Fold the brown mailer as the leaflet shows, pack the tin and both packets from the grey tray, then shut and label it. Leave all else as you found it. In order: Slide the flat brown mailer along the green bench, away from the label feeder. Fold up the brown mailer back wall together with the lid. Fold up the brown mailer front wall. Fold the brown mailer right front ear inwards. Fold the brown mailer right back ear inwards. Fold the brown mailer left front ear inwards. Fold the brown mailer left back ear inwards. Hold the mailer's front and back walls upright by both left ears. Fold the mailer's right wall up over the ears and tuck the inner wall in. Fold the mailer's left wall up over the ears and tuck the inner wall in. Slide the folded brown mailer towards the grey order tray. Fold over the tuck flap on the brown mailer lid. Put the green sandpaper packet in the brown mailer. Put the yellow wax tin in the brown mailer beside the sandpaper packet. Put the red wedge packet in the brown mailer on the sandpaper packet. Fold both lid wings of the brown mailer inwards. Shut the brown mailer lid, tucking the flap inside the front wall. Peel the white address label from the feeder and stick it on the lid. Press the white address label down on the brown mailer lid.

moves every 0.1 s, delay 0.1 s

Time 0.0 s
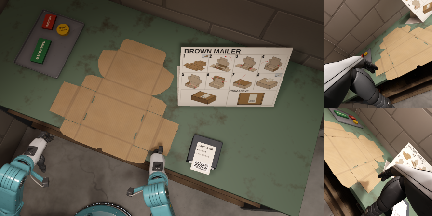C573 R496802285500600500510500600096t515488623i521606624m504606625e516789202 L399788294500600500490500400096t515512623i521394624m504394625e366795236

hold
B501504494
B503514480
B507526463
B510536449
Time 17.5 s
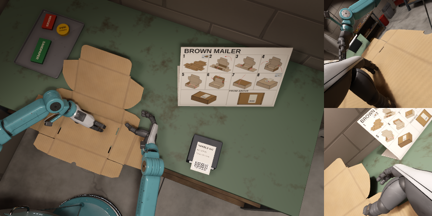C573 R475813331427531561568530567073t515503625i521591625m504591626e481806217 L425835333505599510408500540094t517507624i522397625m505399624e345783300

R485498465510487469500t500501500i500498500m501498500
R481499465510487469500t500503500m501499499
R479499465510487469500t500514500i500491500m500495499
R477499464510487469500t500501500i500499500m500499500
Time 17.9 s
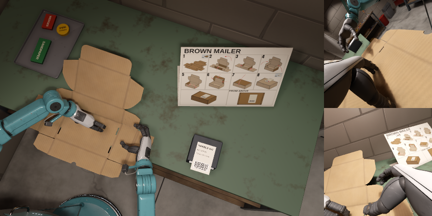C573 R469812315436554555559488580069t515505625i521589625m504590625e487806200 L425835333505599511408500540094t517507624i522397625m505399624e345783300

R475500464510487470500t500511500i500492500m500495500
R470504464509487470500t500494499i501504500m500501500
R465508463509487469500t500497500i500501500m500499500
R461514464510486469500
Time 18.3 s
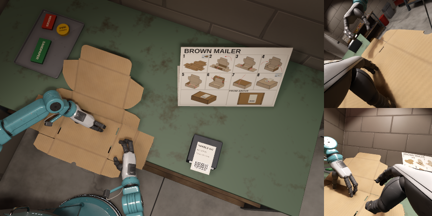C573 R458814298456572554530455584060t515511625i521585626m504587625e489804185 L425835333505599510408500540094t517507624i522397625m505399624e345783300

R458519465509487470500t500499500i500499500m500499500
R459525472508489475500m500499500
R461529481506492481500
R469537493503495489500
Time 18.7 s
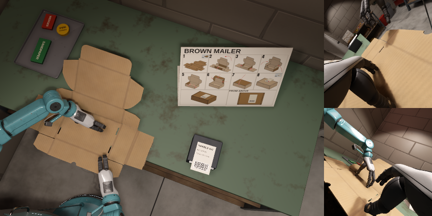C573 R442822285477578558494439579063t515508625i521585626m504586625e481803171 L425835333505599511408500540094t517507624i522397625m505399624e345783300

R478539505
R490529517
R498513523499500501500
R504492519499502504500
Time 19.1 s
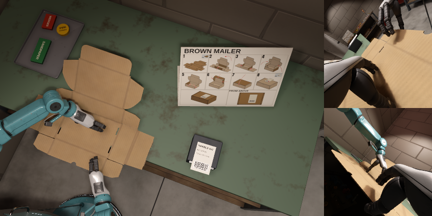C573 R434835287480578559488438577063t515508625i521585626m504586625e471807172 L425835333505599511408500540094t517507624i522397625m505399624e345783300

R506476512498505508500
R509469513499506510500
R511471518499506510500t499504500
R513476523498505510500t499506500
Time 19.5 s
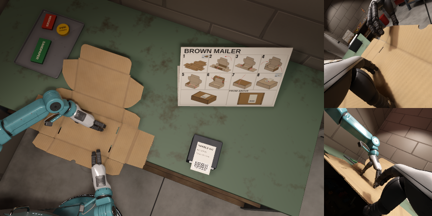C573 R436826293476577559500439579068t516503624i521585626m504586625e470808176 L425835334505599511408500539094t516507624i521397625m504399624e345783300

R514480527498505510500t499508500
R515487531497506510500t499510500
R515493533496507508500t499511500 L495514500499501502500
R514500533494507505500t499512500
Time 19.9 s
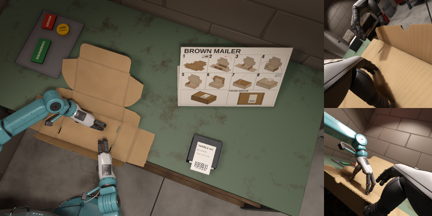C573 R441819303469575558514443581068t516503624i521585626m504586625e471810185 L425835335505599512408500538094t516507624i520397625m502399625e345783300

R513507533492507502500
R512516531491507501500t499509500e499501534
R511521528491507501500t498507500e508498530
R509519519494505500500
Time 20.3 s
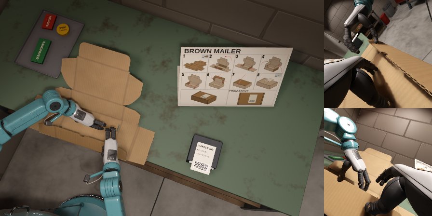C573 R446822315472580552524453585060t516510624i521585626m504586625e469812199 L425835335505599512408501538094t515507624i520398625m502399625e344783300

R505512510497502500500t498505501
R499503499502499499500
R495494488506497498500t495508501
R493489477509495497500 L496514498
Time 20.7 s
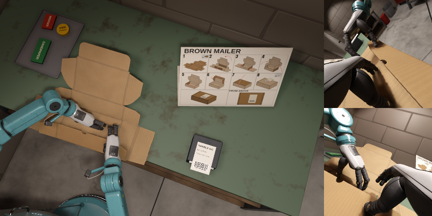C573 R446823316472582550525456586061t517510625i521585626m504586625e471811203 L425835335506599511408501539094t515508624i520398625m502399625e344783300

R495490467510493497500t496504500
R500495460510492496500t497501499
R503499459508493495500t498499499
R502500474t500497499
